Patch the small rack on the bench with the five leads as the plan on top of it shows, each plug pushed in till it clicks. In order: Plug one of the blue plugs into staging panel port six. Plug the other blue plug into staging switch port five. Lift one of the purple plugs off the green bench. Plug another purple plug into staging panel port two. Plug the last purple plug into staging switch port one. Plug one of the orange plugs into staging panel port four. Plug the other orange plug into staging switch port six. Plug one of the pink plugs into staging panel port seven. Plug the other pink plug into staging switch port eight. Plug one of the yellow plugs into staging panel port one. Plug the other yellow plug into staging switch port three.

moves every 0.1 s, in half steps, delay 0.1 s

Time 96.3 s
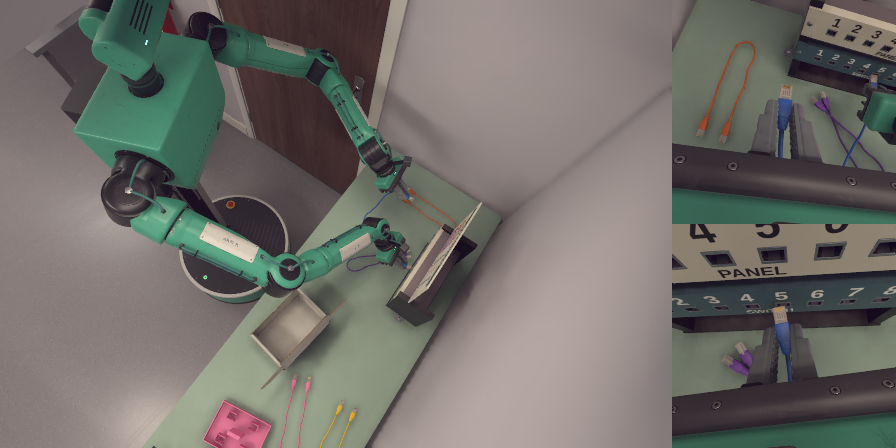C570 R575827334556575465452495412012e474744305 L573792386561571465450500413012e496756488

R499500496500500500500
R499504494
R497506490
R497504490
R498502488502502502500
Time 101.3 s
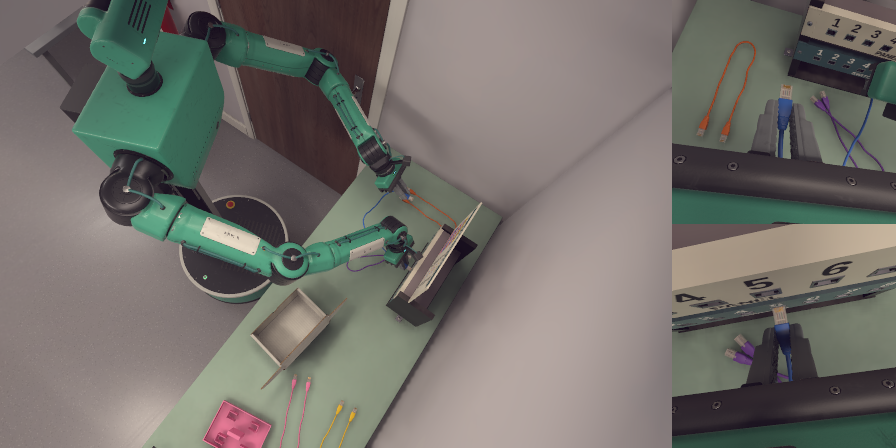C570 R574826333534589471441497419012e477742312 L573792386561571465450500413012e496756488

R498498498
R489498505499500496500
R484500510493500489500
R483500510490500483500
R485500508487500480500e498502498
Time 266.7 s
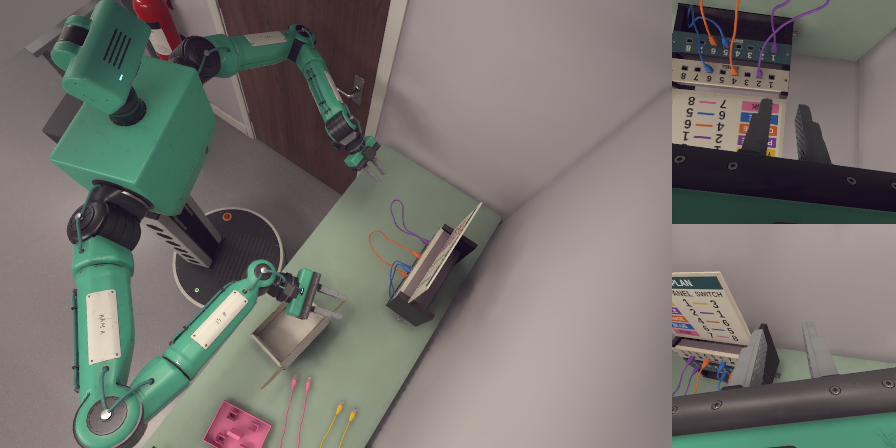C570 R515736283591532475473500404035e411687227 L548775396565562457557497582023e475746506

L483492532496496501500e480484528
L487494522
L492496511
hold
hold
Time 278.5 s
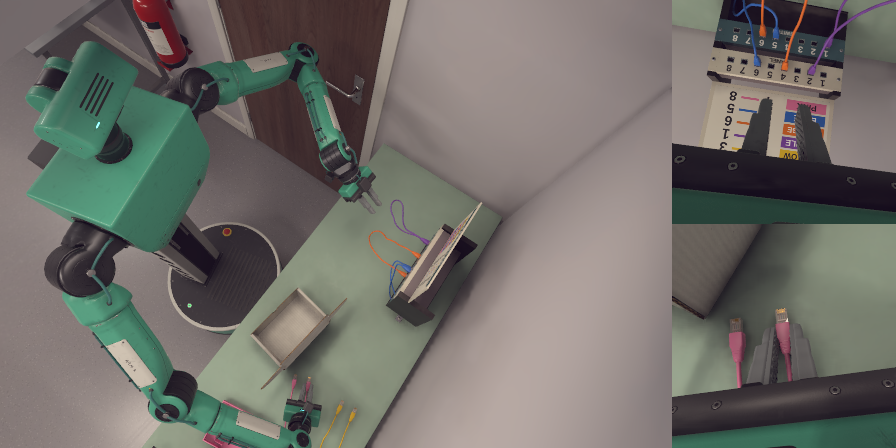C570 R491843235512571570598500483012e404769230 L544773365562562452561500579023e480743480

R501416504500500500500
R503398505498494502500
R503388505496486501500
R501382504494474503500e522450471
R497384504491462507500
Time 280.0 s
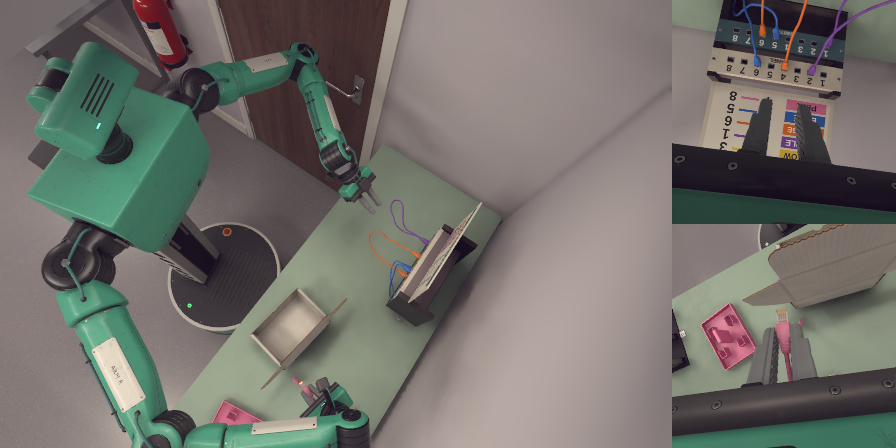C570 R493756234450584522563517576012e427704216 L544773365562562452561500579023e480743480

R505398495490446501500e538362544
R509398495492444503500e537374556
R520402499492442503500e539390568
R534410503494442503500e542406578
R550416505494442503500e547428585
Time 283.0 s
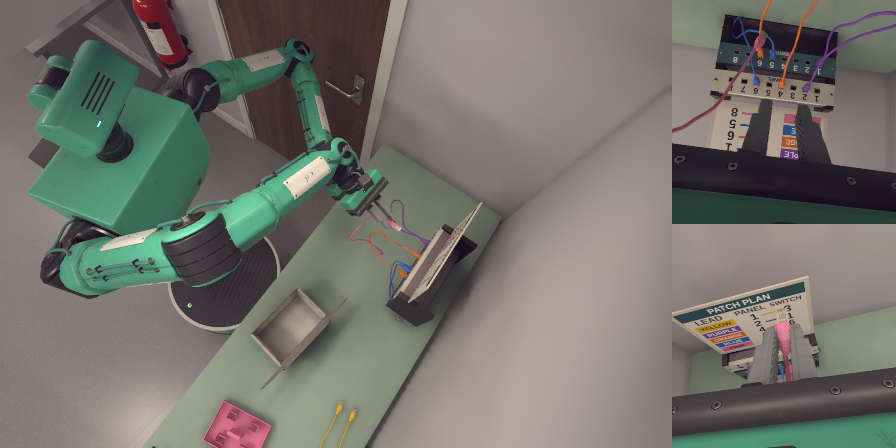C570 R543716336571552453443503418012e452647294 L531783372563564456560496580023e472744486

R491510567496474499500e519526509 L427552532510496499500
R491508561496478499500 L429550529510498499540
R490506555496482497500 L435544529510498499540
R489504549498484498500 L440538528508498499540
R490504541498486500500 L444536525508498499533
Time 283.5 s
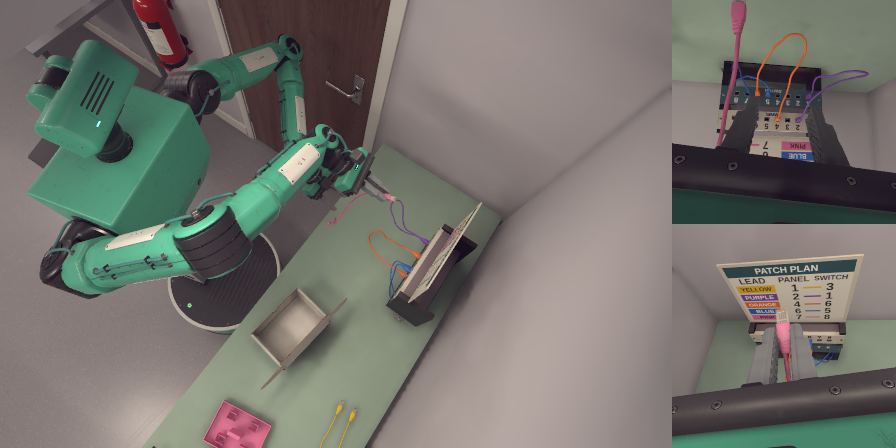C570 R541719354580550468463500407012e455651298 L513797381565567465557487581064e464746492

R491502533500490500500e509518509 L451534519506498499500
R496500518500494500500e510518501 L457528516504498501500
L462524515
L466520511
L470518510
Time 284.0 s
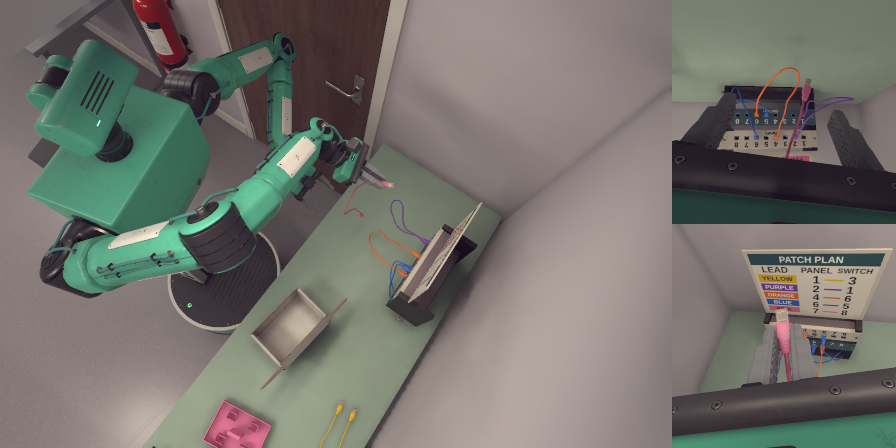C570 R540720360582550473469499405012e456653299 L501805387565569468556484581090e458747494

L481508505
hold
hold
L498500498
hold
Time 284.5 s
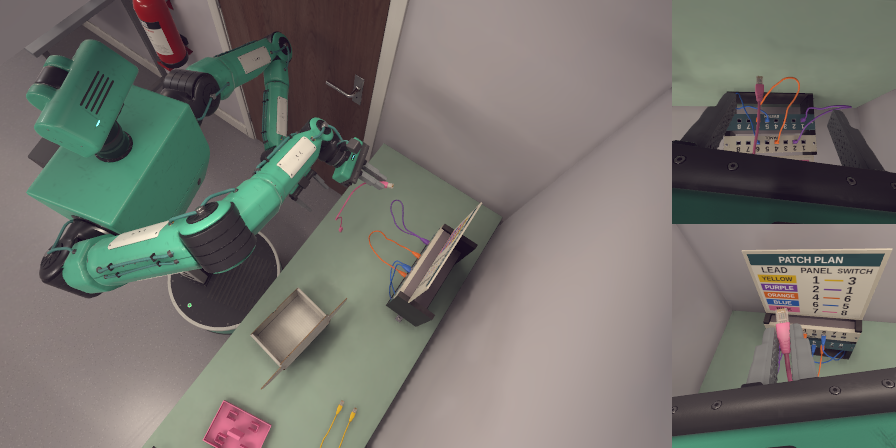C570 R540720360582550473469499405012e456653299 L498807388565569468556484581090e457747495

hold
R494498497 L496498497
R495498495 L497498495
hold
hold
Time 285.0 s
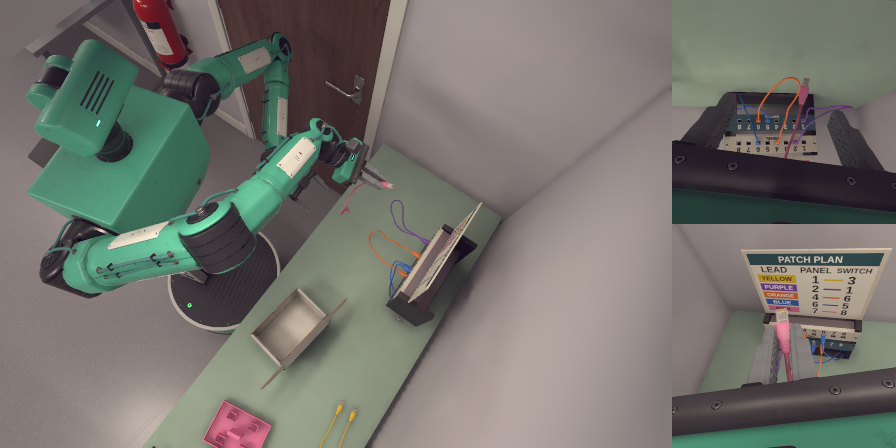C570 R540720360582550473469499405012e456653299 L498807387565569468556484581090e457748495

hold
L498498500
hold
hold
hold
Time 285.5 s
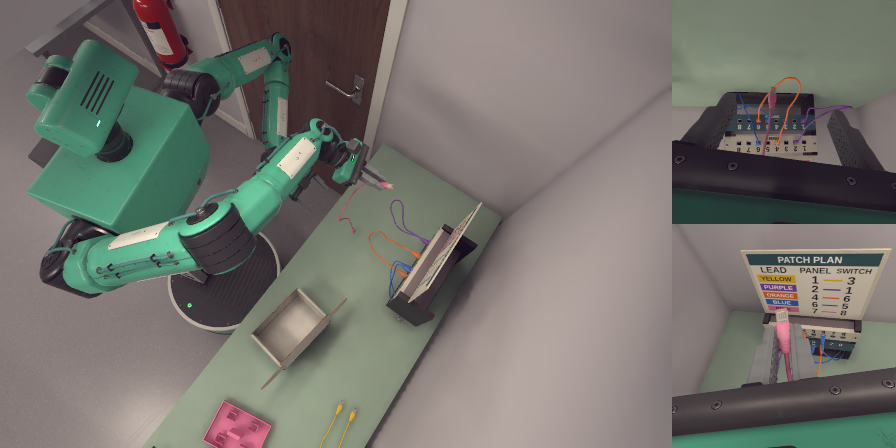C570 R540720360582550473469499405012e456653299 L498807387565569468556484581090e457747495

Re512520489
Re528550470
Re538574459
R498498498e538586461
Re533590466
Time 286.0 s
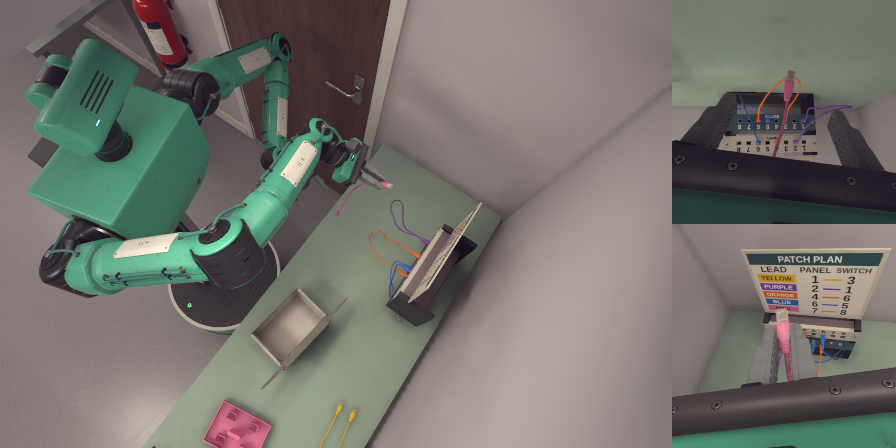C570 R540720360582551473469499405012e462667291 L498807387565569468556484581090e457747495

R496496499500500498500e528590472
Re525592479
R496498499e520592487
Re515594492
Re512594502
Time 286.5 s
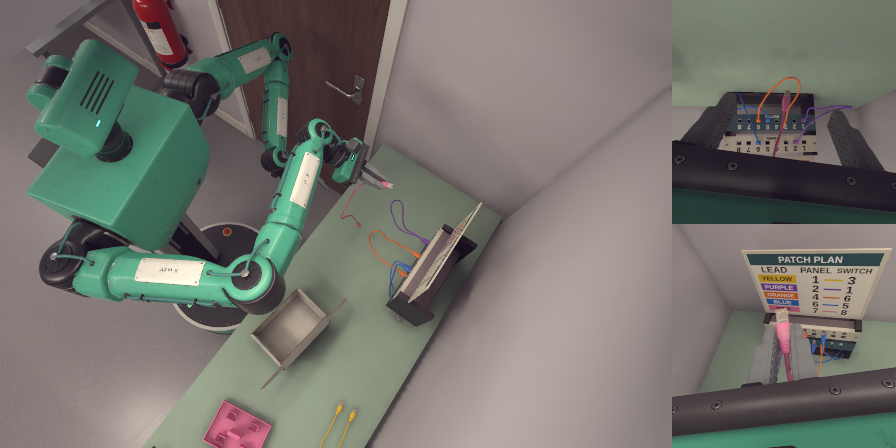C570 R540720360582550473469500405012e469692285 L498807387565569468556484581090e457747495

R498498498e507592505
Re504594513 Le500498500
Re500590518
Re495590523
Re492586531
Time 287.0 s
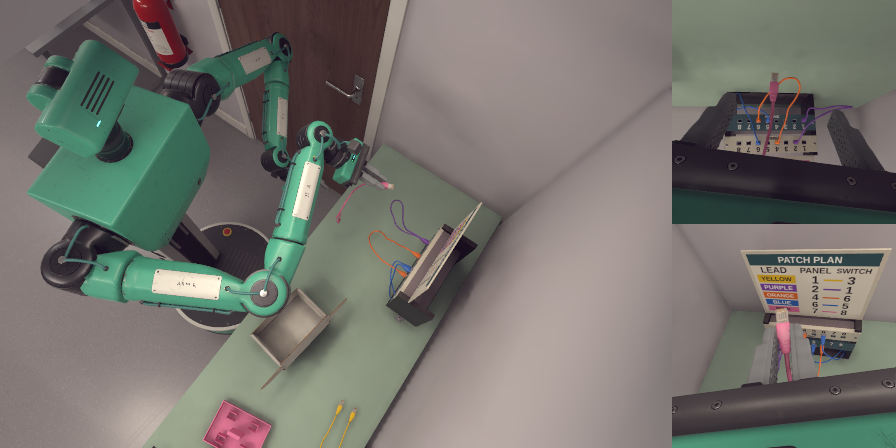C570 R540720360582550473469500405012e469717289 L498807387565569468556484581090e457747495

Re487580533
R496498497e490554525
R496498497e496520512
hold
hold
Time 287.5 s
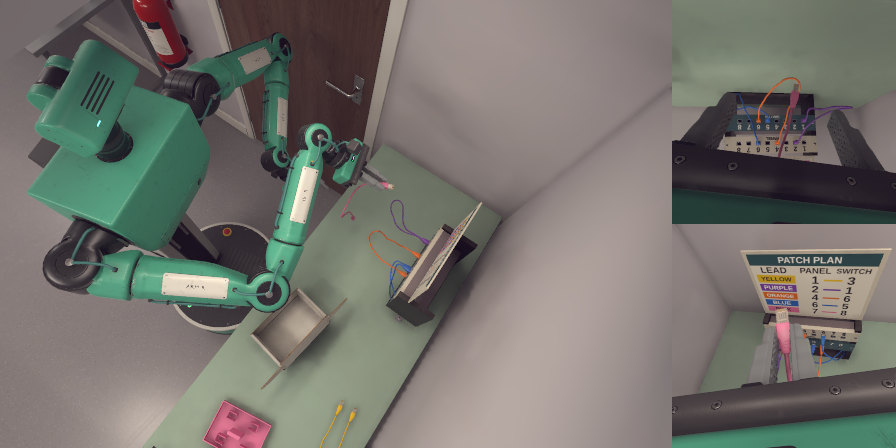C570 R540720360582550472468499405012e467728293 L498807387565569468556484581090e457748495

hold
hold
hold
hold
hold
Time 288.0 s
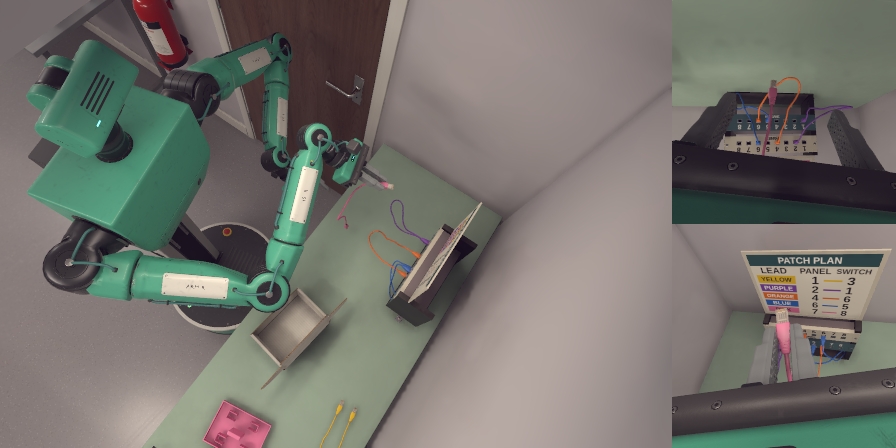C570 R540720360582550472469499405012e467728293 L498807387565569468556484581090e457748495

hold
hold
hold
hold
hold
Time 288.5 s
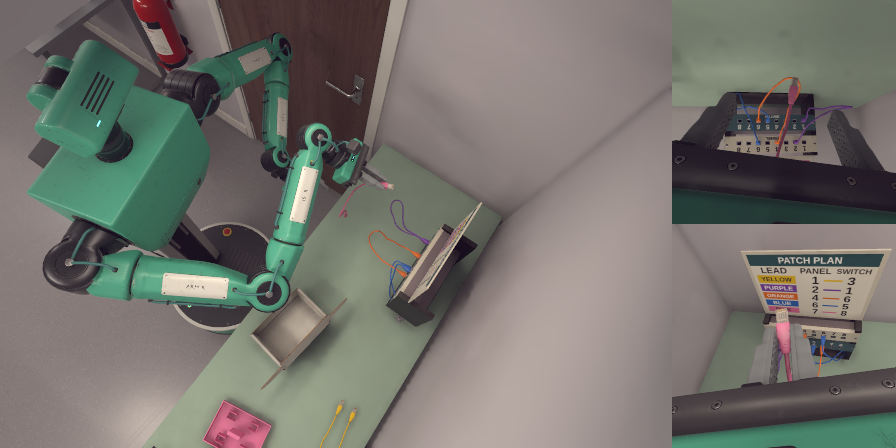C570 R540720360582550472469499405012e467728293 L498807387565569468556484581090e457748495

hold
hold
hold
hold
hold
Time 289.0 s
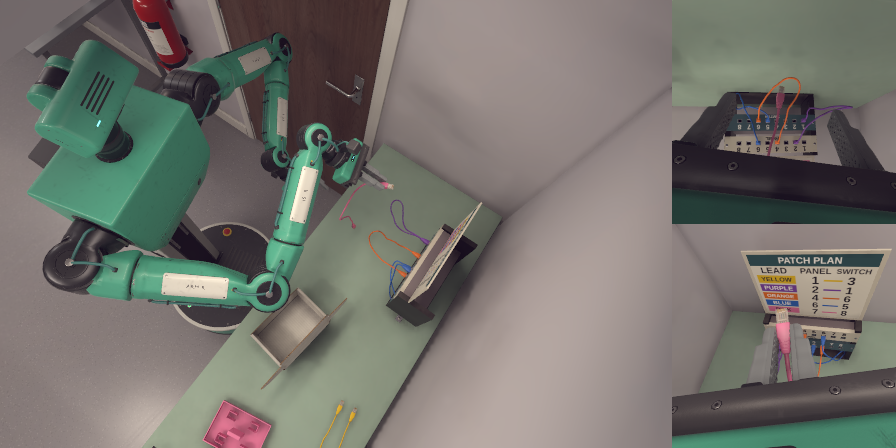C570 R540720360582550472469499405012e467728293 L498807387565569468556484581090e457748495

hold
hold
hold
hold
hold
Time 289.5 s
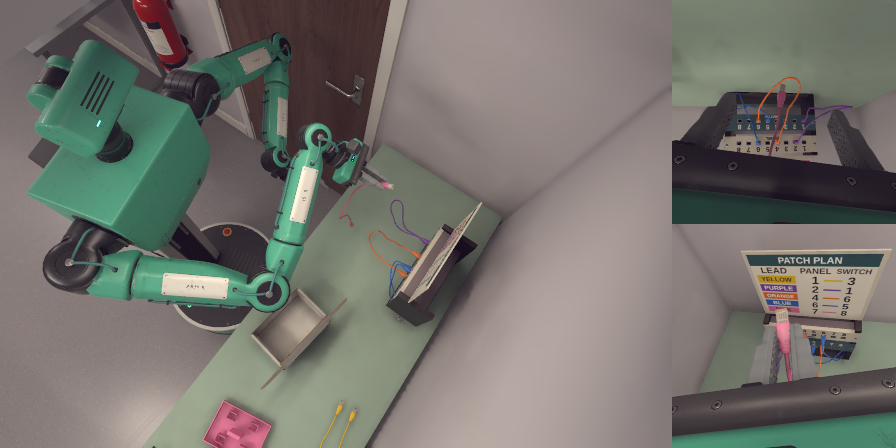C570 R540720360582550472469499405012e467728293 L498807387565569468556484581090e457748495

hold
hold
hold
hold
hold
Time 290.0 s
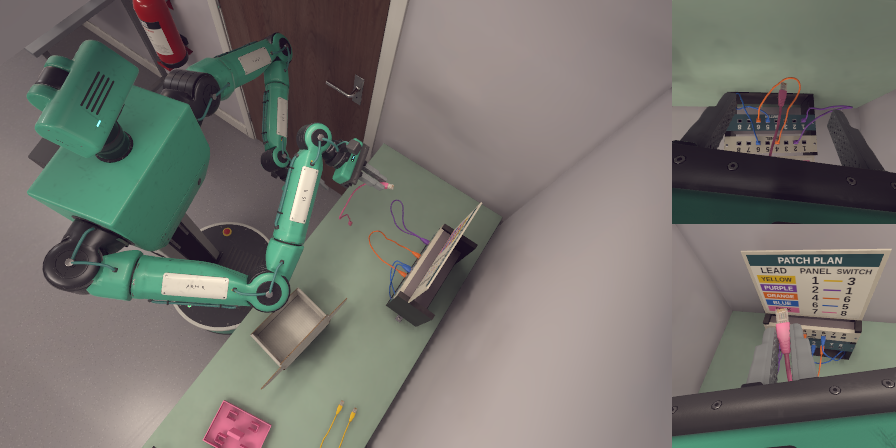C570 R540720360582550472469499405012e467728293 L498807387565569468556484581090e457748495

hold
hold
hold
hold
hold
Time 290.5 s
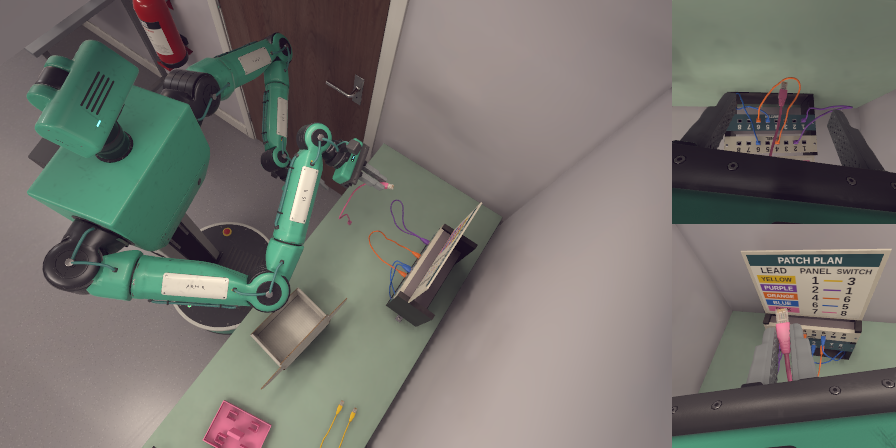C570 R540720360582550472469499405012e467728293 L498807387565569468556484581090e457748495

hold
hold
hold
hold
L515508492500502498460e511502493
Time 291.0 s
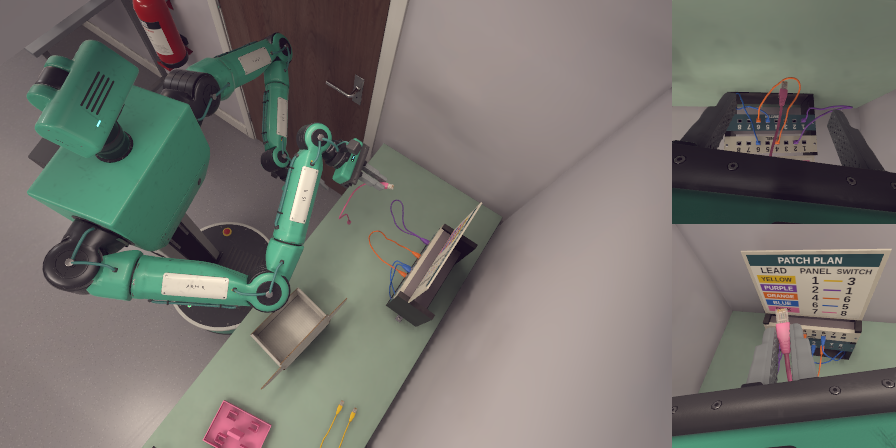C570 R540720360582550472469499405012e467728293 L498807387565569468556484581090e457748495

L532520484500504498460e516508486
L541524481500504500460e516514484
L543524482498504500479e512516484
L541522481498504498500e512516484
L537520481498504498500e515514482
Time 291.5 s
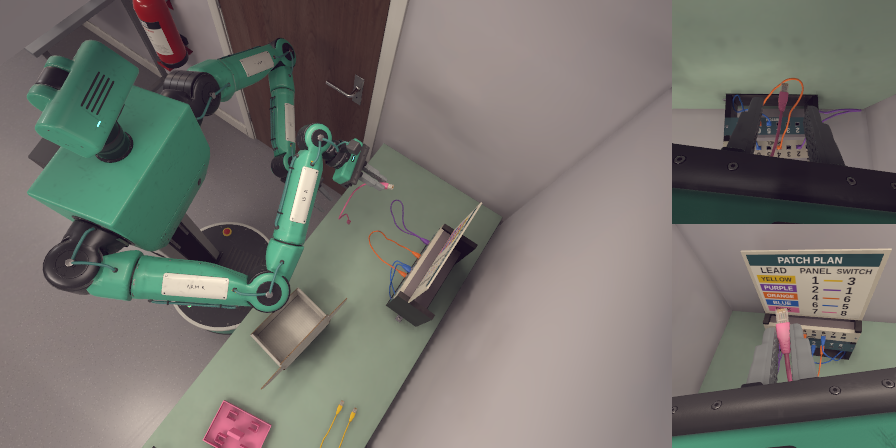C570 R540720360582550472469499405012e467728293 L508813383565568465559484579040e461751490

L533516482
L530514484
L527512483
L525510483
L520506485
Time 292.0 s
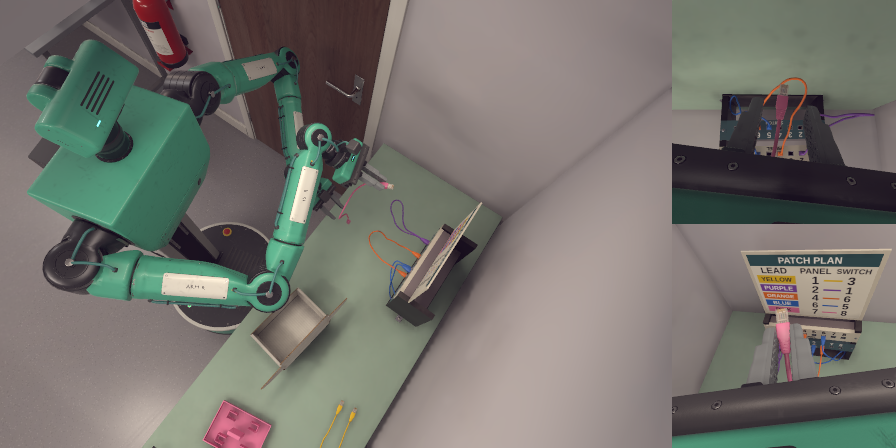C570 R540720360582550472469499405012e467728293 L517818378565567464560485579040e464756485

L516504488
L507500493
L501498496
hold
hold
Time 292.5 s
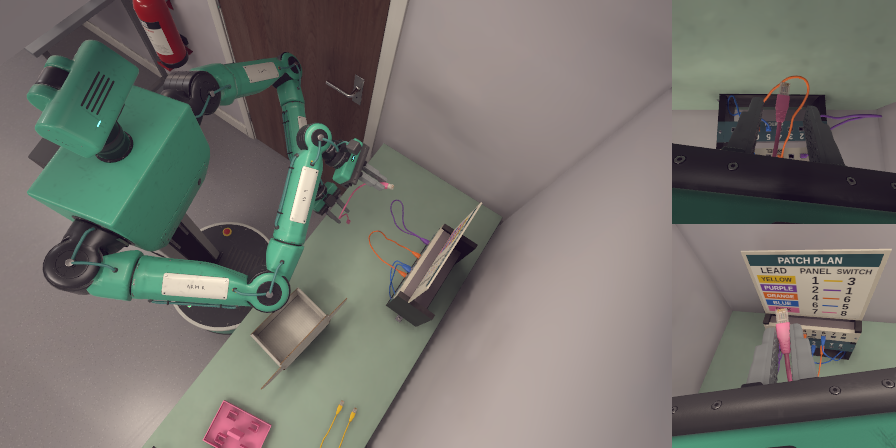C570 R540720360582550472469499405012e467728293 L521819376565567464560485579040e465757483

L505504493
L514508488
L516508488500498498500
L514506488500496498500
L510506489
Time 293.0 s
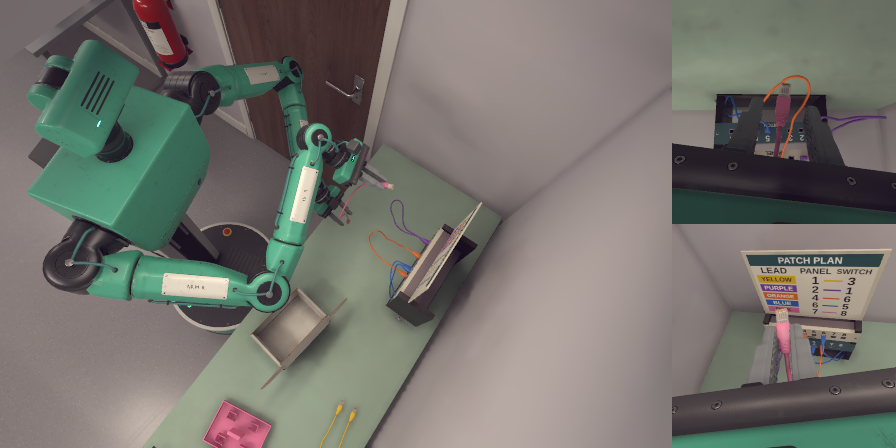C570 R540720360582550472469499405012e467728293 L524821374565567465559484580040e466760480

L509504493500498500500
L505502495
hold
hold
L496496499500500500460
hold
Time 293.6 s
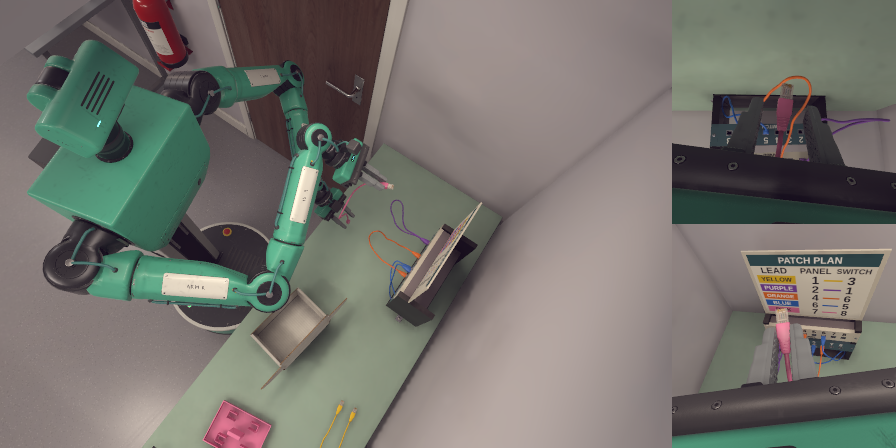C570 R540720360582550472469499405012e467728293 L526822373566567465558485580032e467761479

hold
hold
hold
hold
R484502482 L500476498506504497500
R471508462 L501452496513512492500
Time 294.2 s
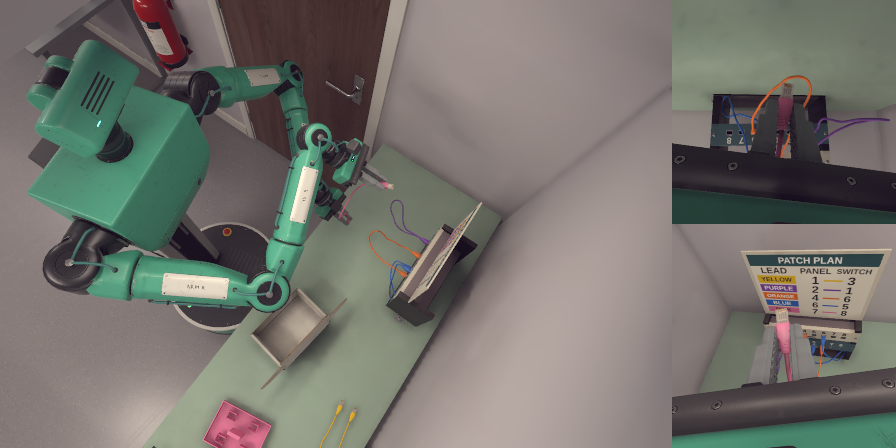C570 R538721357582550473469499405012e467729292 L526819373566567466560481578013e467760479

R462514442502500502500 L501436494527526483500e532460504
R453518431 L505428493542538476500
R444522422 L508424489553548469500
R439526415500500502500 L510426483557554466500
R438526409e461542414 L516436474560554464500
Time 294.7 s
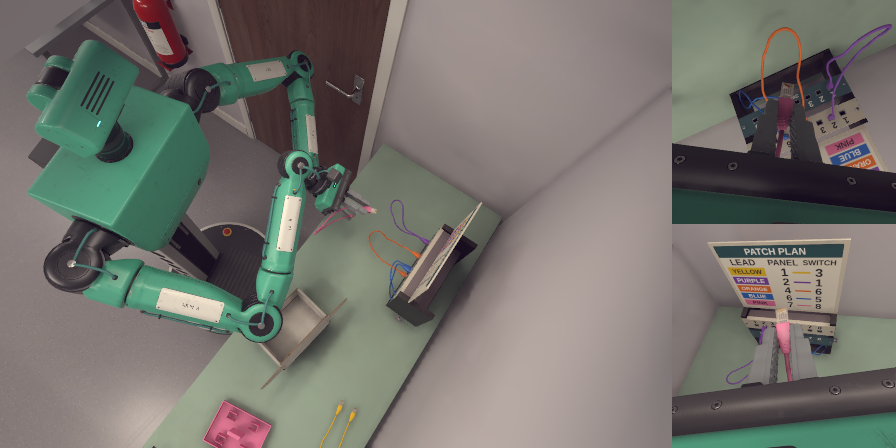C570 R526726340582551474469500405012e461737272 L528801370569564466572442538013e477749479

R439528405502500502500 L519444462562556464500
R443530403501500504500 L520460454559554466500
R449534404 L523470451557554466500e548474460
R456534409500500502500 L523480451555552465500e548472456
R463534414 L523488451553550467500
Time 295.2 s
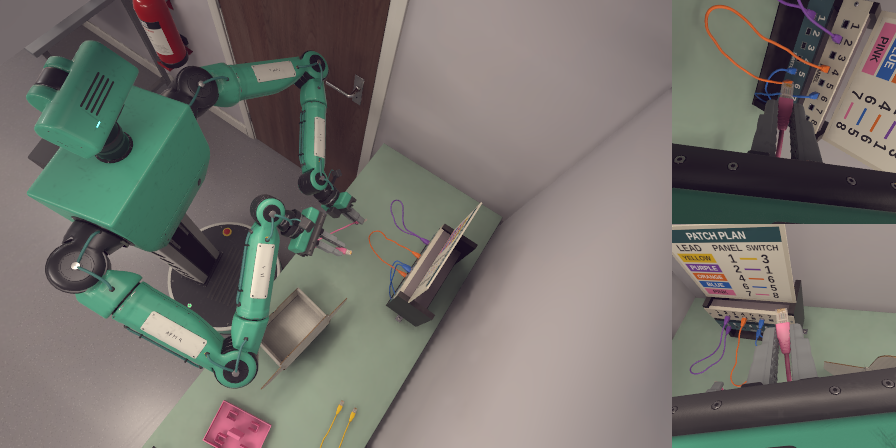C570 R511736312581553475470500405012e446747248 L535791357573558463543420458013e490741469

R475534420502500502500 L523492451553548469500
R484536425 L521494450551548471500
R495536431500500502500 L521494450551548471500
R507534436500500502500 L521494452548544472500
R515532450e454512467 L518496454544542474500
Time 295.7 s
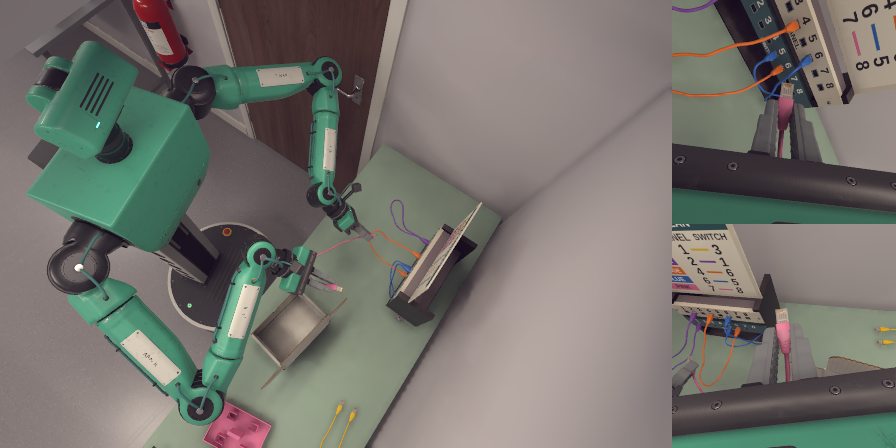C570 R509746293580555475470500405012e428751231 L542790343572556458494446416013e500734457

R520532458e463512477 L520496454544542474500
R525528467e474506482 L520496454542540474500
R526524473500498500500e483504490 L521498452542538476500
R523518479 L521504452540536477500
R518514484 L521512452535534479500e525468435
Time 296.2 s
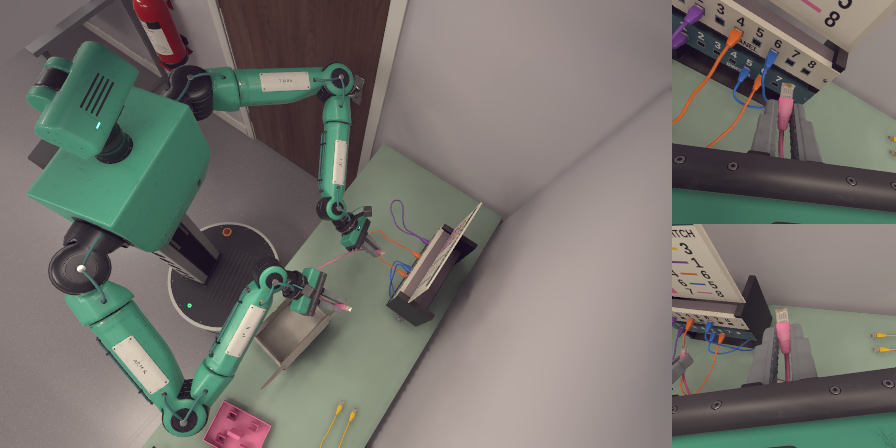C570 R516754284580555476471500404012e421753226 L548791329569556454453487413013e508725442

R509506493 L518528458529526484500
R502500498 L517540464520518489500
L512550475509508495500
L506554487
L503554496
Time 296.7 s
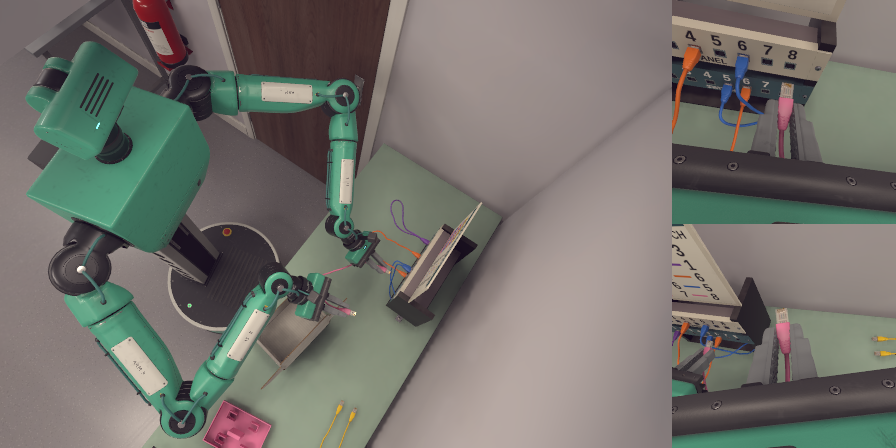C570 R518754284580555476471500404012e421752226 L552804322568557454443501418013e510727430

L500550500
L498548500
L498546500
L498542500
L498538500
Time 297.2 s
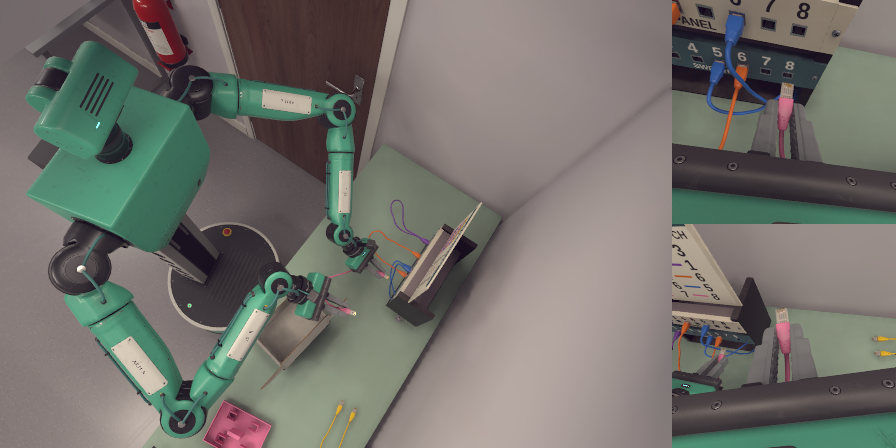C570 R518754284580555476471500404012e421752226 L552816321568557453443501418013e508736427

L500534500
L502532500
L505528497
L509522493
L511512491
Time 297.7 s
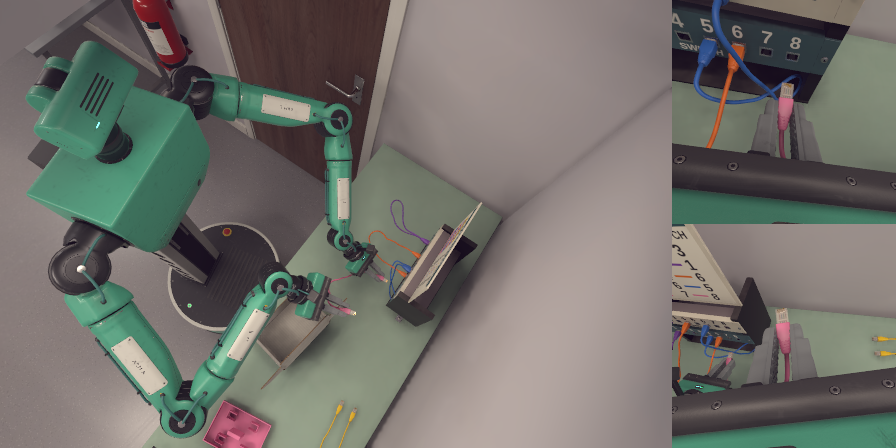C570 R518754284580555476471500404012e421752226 L554825320568557453443501418013e506742423

L511504491
L507500495
L502498498
hold
hold
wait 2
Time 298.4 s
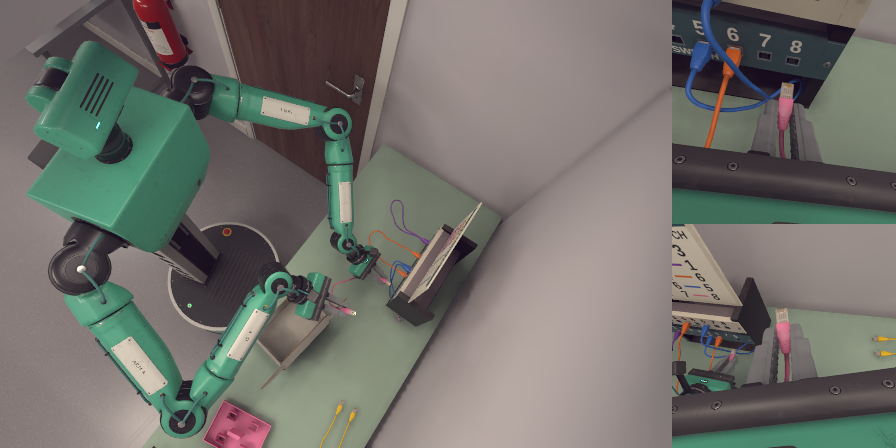C570 R518754284580555476471500404012e421752226 L556826319568557453443501418013e506743421

R498498502
R499498504 L499498504
hold
R498498502 L498498502500502498500
hold
L498498500500500500500
hold
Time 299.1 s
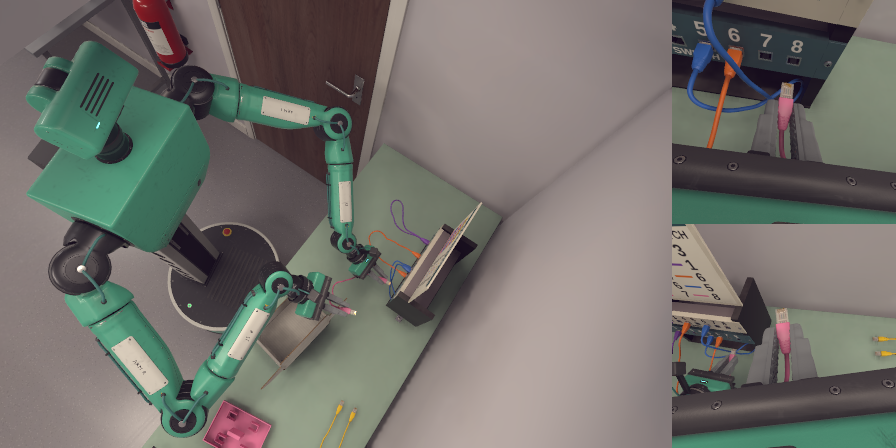C570 R518754284580555476471500404012e421752226 L556826319568556453443501418013e506743422

L503496496500504498500
L509498491501512494500
L514498488499518494500
L514498488497520494500
L516498488499516494500
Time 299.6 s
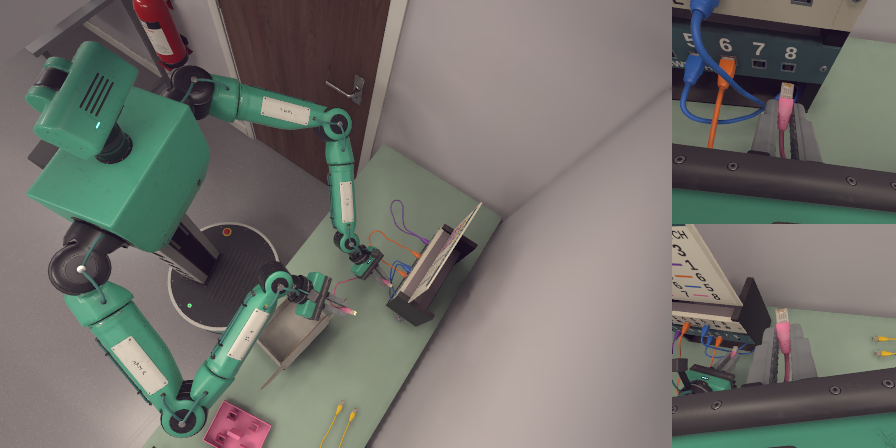C570 R518754284580555476471500404012e421752226 L558826317565554446435503424013e506743422

L516496488
L512494489
hold
hold
L498498502
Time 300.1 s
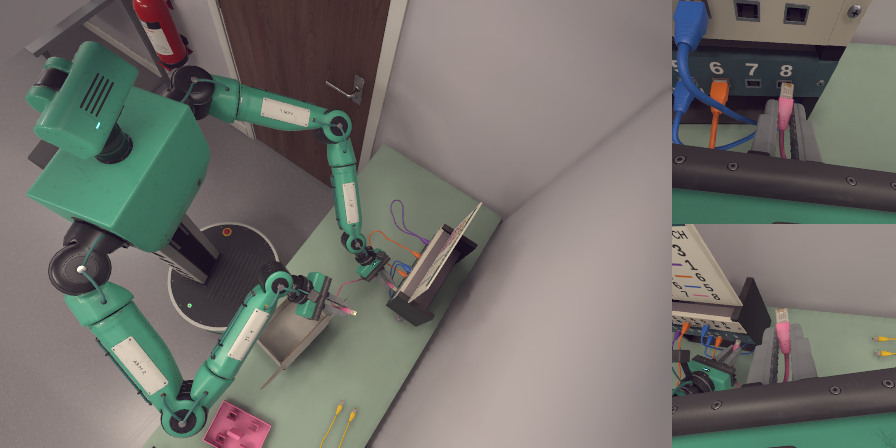C570 R518754284580555476471500404012e421752226 L561825314563553443431504427013e506743420

hold
L500498500
L502498500
L502500500
L502502502
L501502504
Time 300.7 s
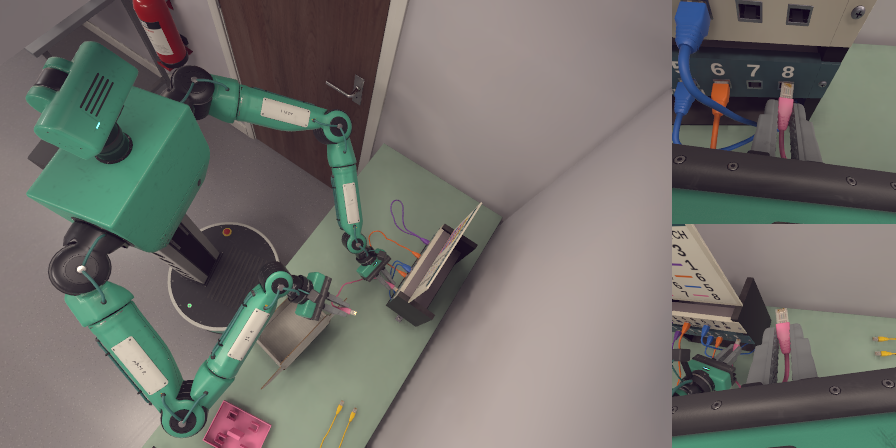C570 R518754284580555476471500404012e421752226 L562826314563552443431504428013e506744420

L503504506
L503506506
L503504506
L503502505502496502500
L504500503503496505500
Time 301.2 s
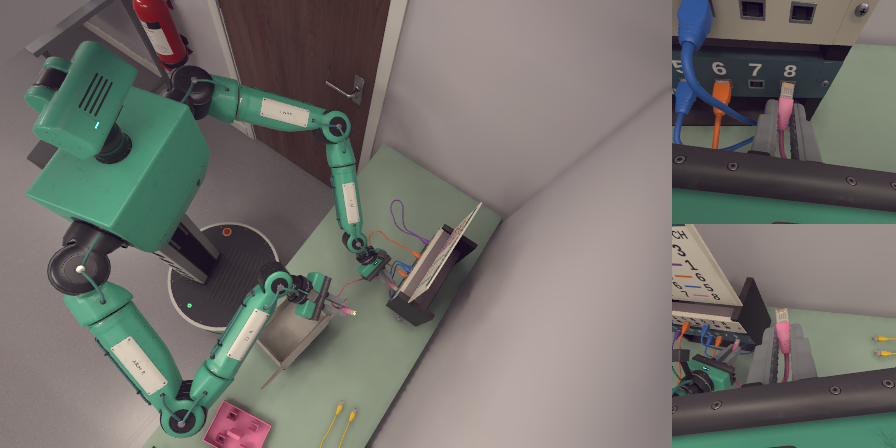C570 R518754284580555476471500404012e421752226 L563827315563553443431504427013e505744420

L504496501505492509500
L502492498508488515500
L503490496511484520500
L505488495513482520500
L505488497512486516500e513450449
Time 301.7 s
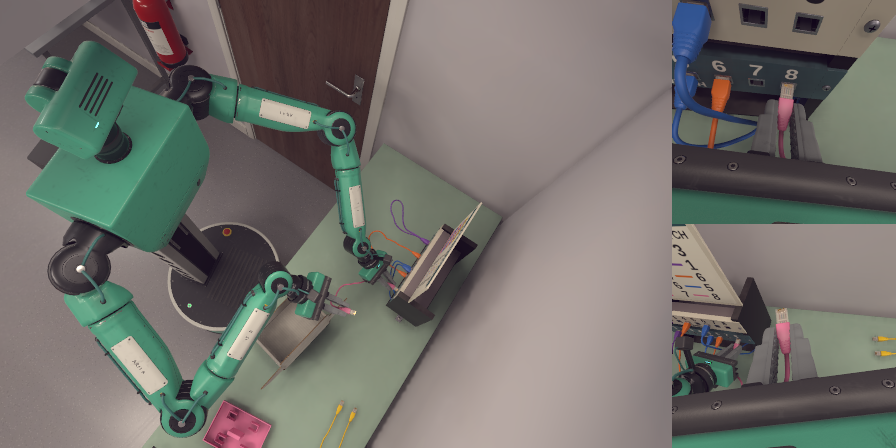C570 R518754284580555476471500404012e421752227 L562826314559567455440501420013e510732410

Le506474471
hold
hold
hold
L511492495
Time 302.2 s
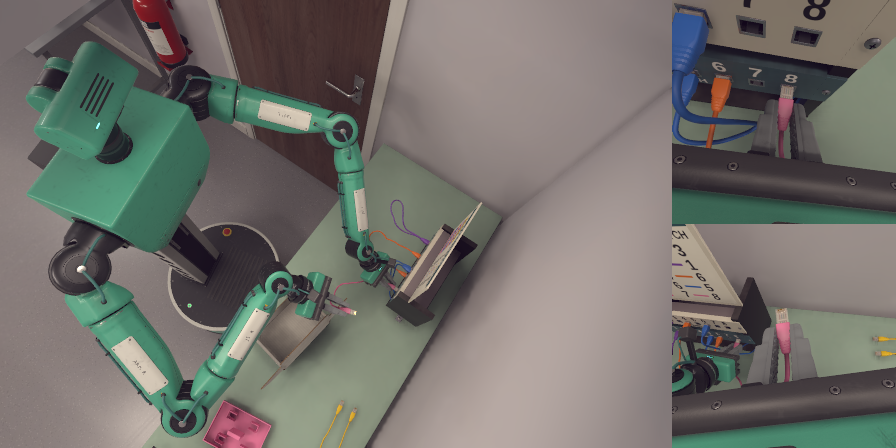C570 R518754284580555476471500404012e421753226 L562825313558570459441501419013e510729407

L516492490
L520494487
L520494487
L522494485
L526494485
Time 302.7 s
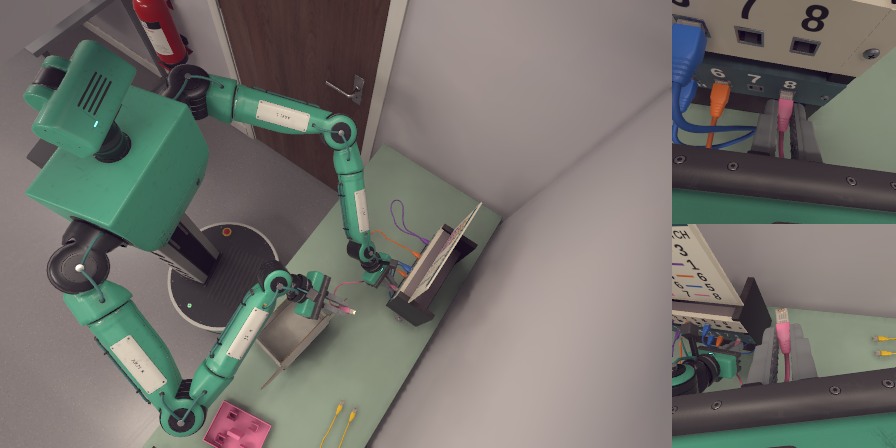C570 R517754285580555476471500404012e421753227 L564825312558571459442501419013e510728404

hold
hold
L509496495
L502496500
L498498502
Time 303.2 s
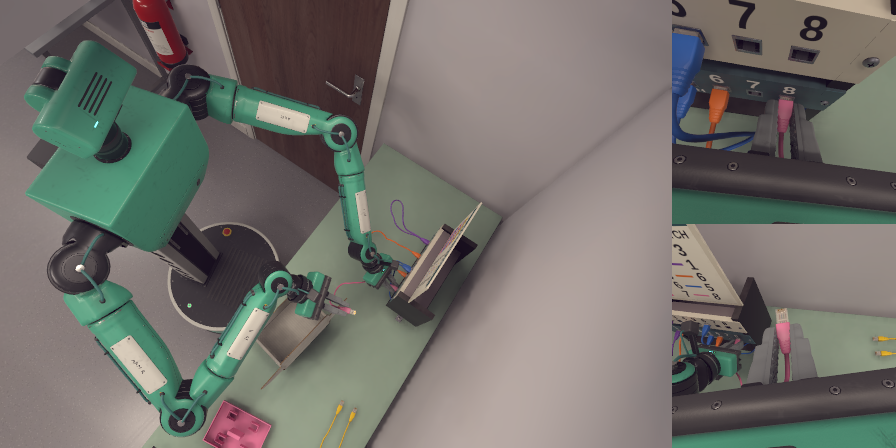C570 R518754284580555476471500404012e421753227 L564825312558570459441501419013e510728405

L498498502
hold
hold
hold
hold
L498498502500500500510
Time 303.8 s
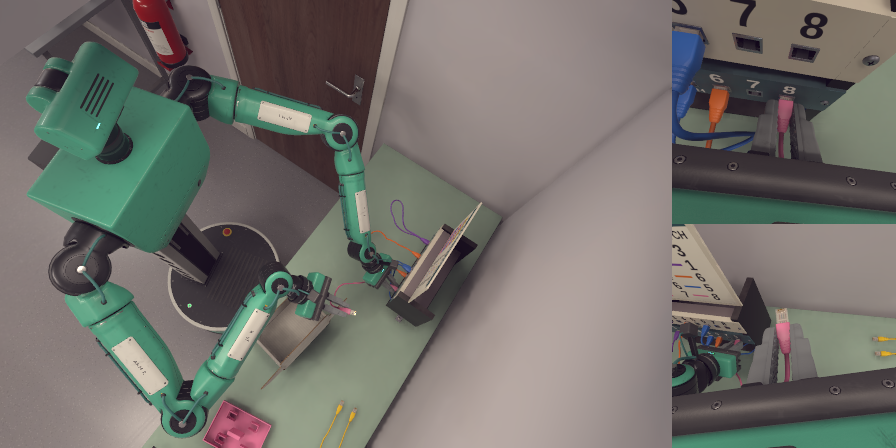C570 R518754284580555476471500404012e421753226 L564825312558570458441501419013e510729406

hold
hold
hold
L491488507
L478470515
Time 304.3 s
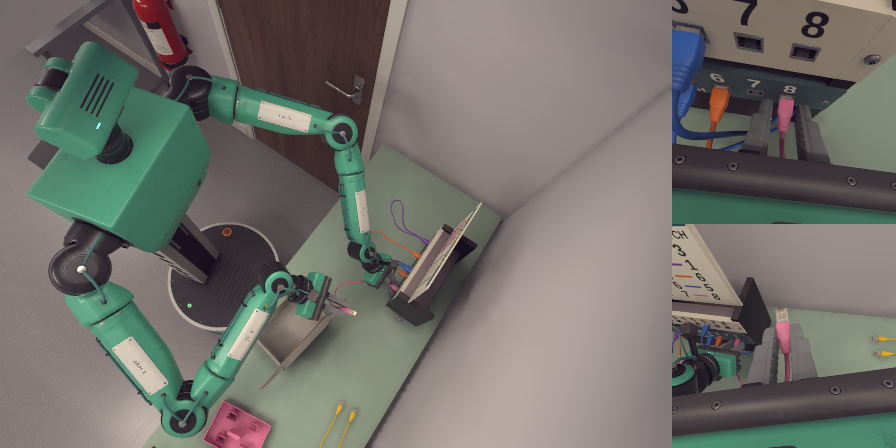C570 R518754284580555476471500404012e421753226 L563823313558570459441501419023e510728406

L464452523
L455440530
L455422532
L460402529
L471390520
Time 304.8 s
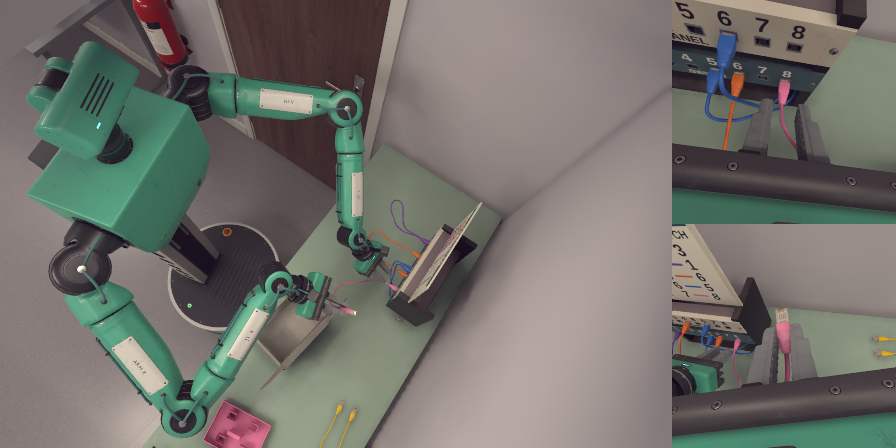C570 R518754284580555476471500404012e421753226 L553802321559569458441501419023e513715420

L482384512500500500500
R503506508500502500500 L489380507500498500500
R515518522500504500500 L491376505500496500500
R525530536500506500500 L493378507500494500500e490414511
R534540547500510500500 L493378509500490500500
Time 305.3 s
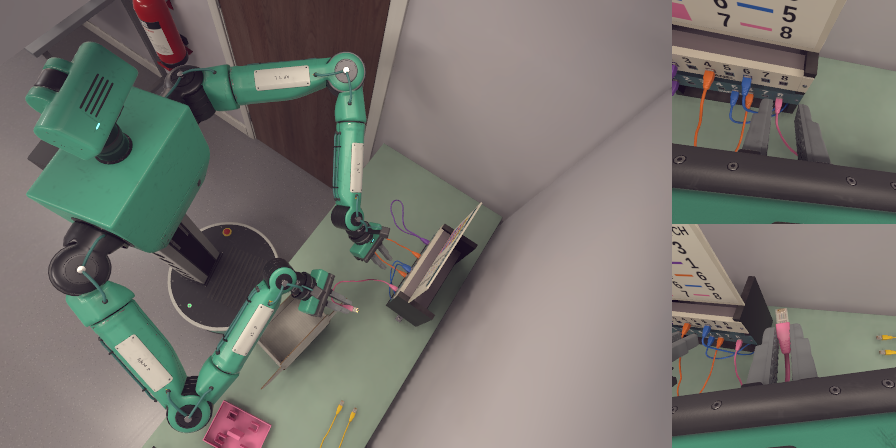C570 R522760290579555473467500405012e425755231 L550769323560569460445501417023e512691427

R537544552500512500500 L489382523500484502500
R539546554500512500500 L484392542500482502500
R539548556500514500500 L480412570500482500500
R537546554500514500500 L474444597500480500500
R535544553500514500500 L472470611500480500500e470486585
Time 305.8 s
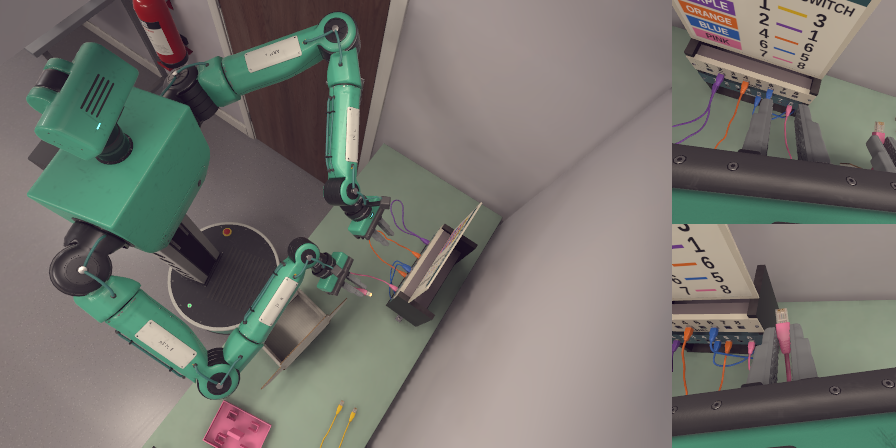C570 R533772303575555464457500410012e437761250 L546747337565570470458500409023e506676442

R534540549500514500500 L474488612500480500500e468494582
R532538545500512500500 L476496604502482502500
R532538543500510498500 L475498595502484502500
R529536540500510498500 L478498588500486500500
R527536538500508500500 L479496582500486500500
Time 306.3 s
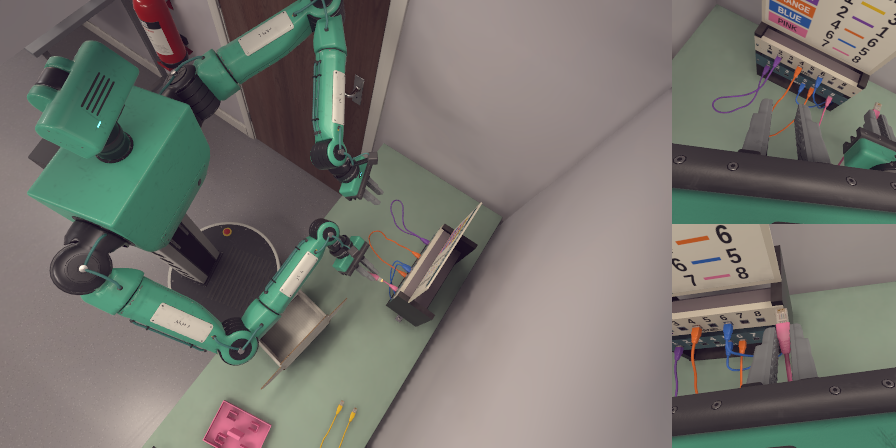C570 R543783315570555455446500416012e445764269 L540745366569570480473500404023e496677465

R527532538500506500500 L480496574500488500500
R525532536500506500500 L481498566502492500500e465536562
R524530534 L484498558502492500500e468538554
R522530531 L485496552500494500500e465526548
R521532525 L486496544500494500500
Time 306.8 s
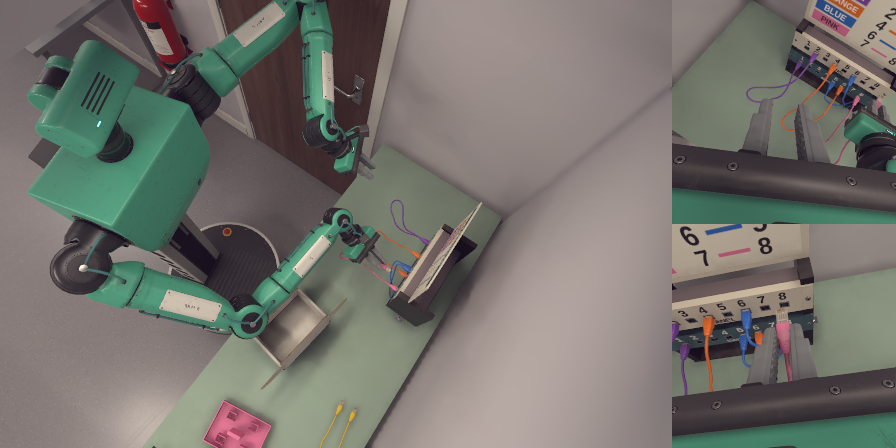C570 R551793326568555452443499418012e450764283 L537745384570570486481500402023e486684481

R517532521 L487496537
R514532514 L491496523
R511532506 L495498509
R510534499
R509530495 L499498496500498500500
